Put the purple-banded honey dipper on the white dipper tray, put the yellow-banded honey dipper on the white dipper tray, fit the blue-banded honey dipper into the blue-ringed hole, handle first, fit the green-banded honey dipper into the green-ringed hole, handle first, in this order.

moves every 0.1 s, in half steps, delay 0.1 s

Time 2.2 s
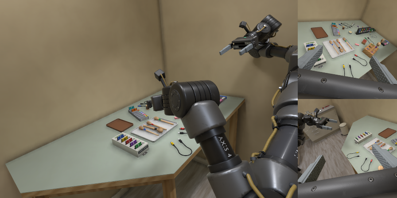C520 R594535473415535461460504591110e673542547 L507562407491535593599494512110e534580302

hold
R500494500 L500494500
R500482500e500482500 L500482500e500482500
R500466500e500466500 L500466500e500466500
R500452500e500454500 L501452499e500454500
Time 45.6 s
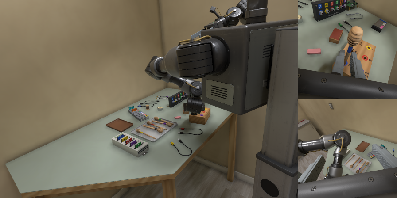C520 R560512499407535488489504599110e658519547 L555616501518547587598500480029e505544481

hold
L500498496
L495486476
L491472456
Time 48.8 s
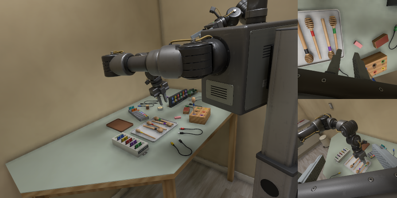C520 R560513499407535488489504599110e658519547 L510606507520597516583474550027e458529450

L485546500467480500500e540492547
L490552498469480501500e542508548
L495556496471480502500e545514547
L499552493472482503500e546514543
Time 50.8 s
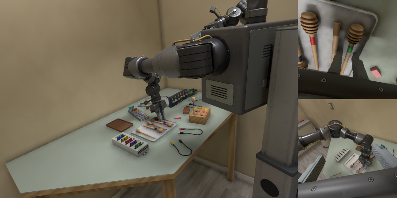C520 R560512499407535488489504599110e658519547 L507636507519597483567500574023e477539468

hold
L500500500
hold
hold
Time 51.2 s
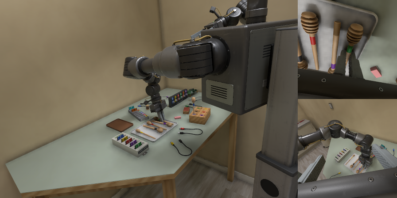C520 R560512499407535488489504599110e658519547 L507636507519597483567500574009e477539468

hold
L500482500
L500464500
L500454500
L501460498
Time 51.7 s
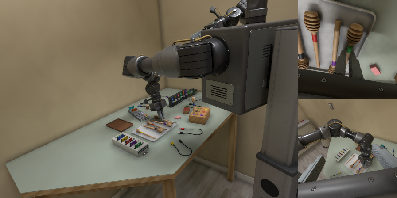C520 R560512499407535488489504599110e658519547 L507632507519597483567500574009e475535467

L498476499
L500490500
hold
hold
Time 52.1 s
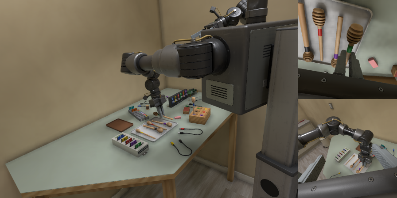C520 R560512499407535488489504599110e658519547 L507627507519597483567500574009e475533467

hold
L505490502503510493500
L512478503507520485500
L518470504511528481500
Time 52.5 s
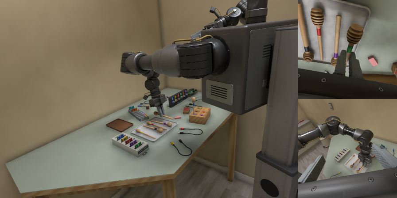C520 R560512499407535488489504599110e658519547 L508625507522596483572495569009e474532466

L520468505512530479500
L520466505514530480500
L522466505514532478500
L524468504514532478500
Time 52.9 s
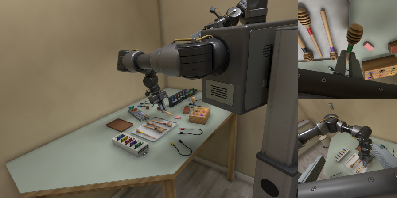C520 R560512499407535488489504599110e658519547 L512619508531594486582480553009e471530464

L524470504516530479500
L526472505518530480500
L526472505518530480500
L526474505518528480500
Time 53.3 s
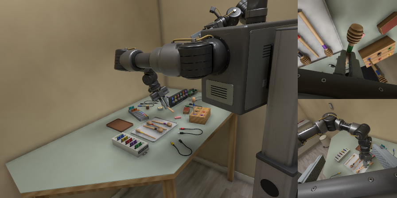C520 R560512499407535488489504599110e658519547 L517613509542590488588463531009e469528462

L528476506520528480500
L530478507520528480500
L532478508522528481500
L532478508522528481500
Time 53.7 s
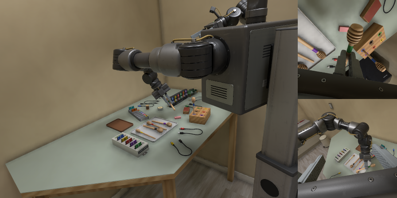C520 R560512499407535488489504599110e658519547 L523608510552585491585448507009e467527460

L532480508522526481500e497494497
L532482508524526480500e493500497
L534484507526526481500
L536484507526524481500
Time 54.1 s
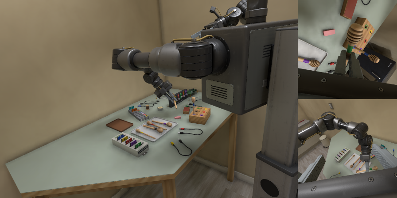C520 R560512499407535488489504599110e658519547 L529605512562578493576438481009e466527460

L538486508526524481500
L538488508527524484500
L538488508527524484500
L540488509528522482500
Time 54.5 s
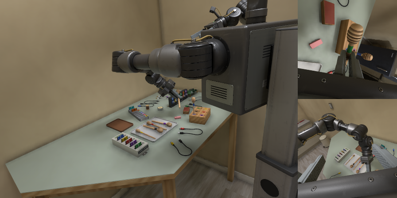C520 R560512499407535488489504599110e658519547 L538601514571570496561436454009e466530459

L540488509528522482500
L538488508530520483500
L537488510532520484500
L538490508532520484500
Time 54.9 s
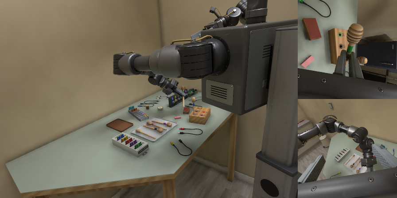C520 R560512499407535488489504599110e658519547 L546599516579562498545441433009e467533460

L536490507529518485500
L523494504518510489500
L508498501
hold
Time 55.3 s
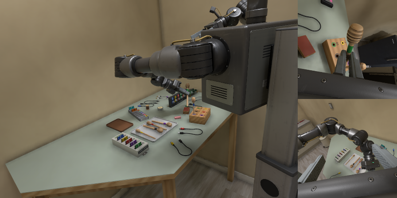C520 R560512499407535488489504599110e658519547 L551598517583556500534448422009e467536460

L498500499500500500500
hold
L508498501508504497500
L524494504521510492500
L534492507530514487500
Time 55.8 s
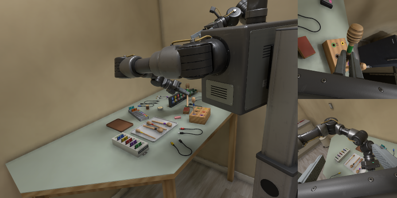C520 R560512499407535488489504599110e658519547 L552598517584554500532451419009e467537460

L538492508533516484500
L537494510533516484500
L535498509535514485500
L535502509535512485500
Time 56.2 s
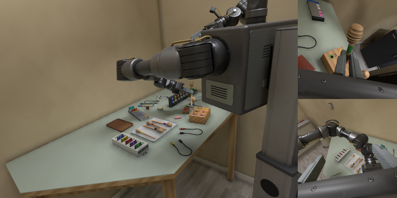C520 R560512499407535488489504599110e658519547 L559596519589546502519466408009e469540461

L534506507535512485500
L532512508533510484500
L530520507533510486500
L522526505524506491500
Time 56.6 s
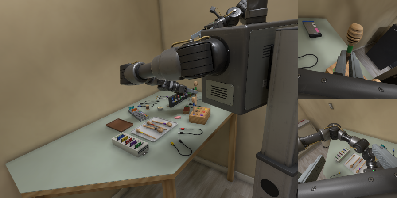C520 R560512499407535488489504599110e658519547 L567598521594534504507491401009e473549462

L513530501513504495500
L504528500
hold
hold
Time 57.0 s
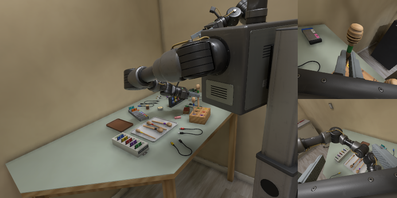C520 R560512499407535488489504599110e658519547 L569603521595531504504500400009e475552463

hold
L500500500
L500504500
L500510500
L500512500
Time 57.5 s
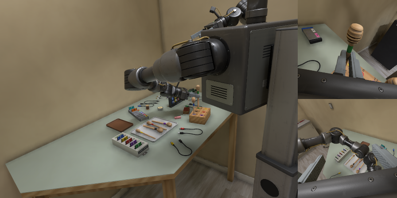C520 R560512499407535488489504599110e658519547 L569604521595531504505500400009e476553463

L500512500
L501510498
L501512498
L500514500500498500500
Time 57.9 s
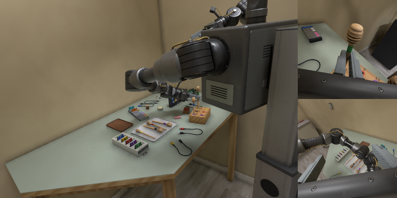C520 R560512499407535488489504599110e658519547 L569606521595531505505500400009e476554463

L500512500
L500510500500500500500
L500512500
L500512500
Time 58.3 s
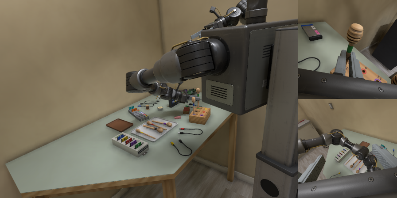C520 R560512499407535488489504599110e658519547 L569609521595530505505500400009e477556463

L500512500
L500510500
L500510500
L500510500
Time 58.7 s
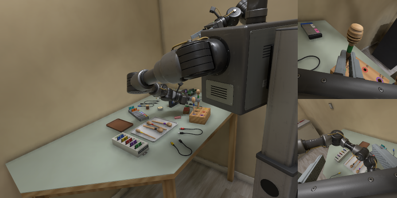C520 R560512499407535488489504599110e658519547 L569612521595530505505500400009e478557463

L500512500
L500512500
L500512500
L501510498
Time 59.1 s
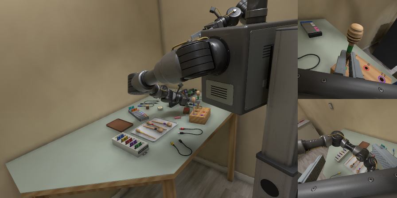C520 R560512499407535488489504599110e658519547 L569614521595530505505500400009e479559463

L501510498
hold
hold
L500500500
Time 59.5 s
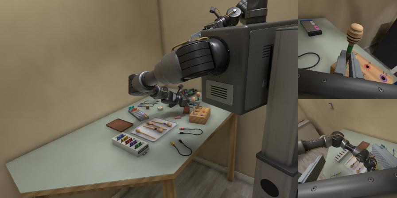C520 R560512499407535488489504599110e658519547 L569616521595531505505500400009e480559463

hold
hold
L500500500500500500522
hold
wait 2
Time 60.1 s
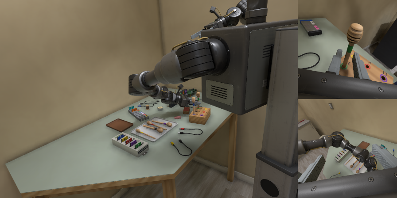C520 R560512499407535488489504599110e658519547 L569616521595531505505500400031e480559463

L486494498
L460482497
L441474495502498505500
L438472492505496513500
